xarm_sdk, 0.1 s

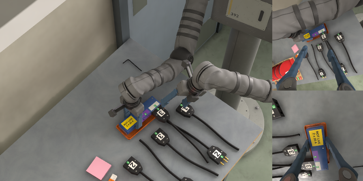R 649 -250 46, 0 0 -100, -30 -95 0, 55. L 591 -90 241, 10 -40 -91, -60 70 -37, 78. Camera 1391 234 1747, -44 -27 -85, -49 87 -3
right.set_servo_cartesian([648.7, -250.2, 46.0, 179.9, -0.1, -17.3])
right.set_gripper_position(375)
left.set_servo_cartesian([591.4, -89.8, 240.6, -157.8, -9.6, -143.2])
left.set_gripper_position(532)

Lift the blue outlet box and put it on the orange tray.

right.set_servo_cartesian([647.8, -250.2, 36.0, 180.3, 0.3, -17.3])
right.set_gripper_position(316)
left.set_servo_cartesian([591.2, -89.7, 240.6, -157.7, -9.7, -143.1])
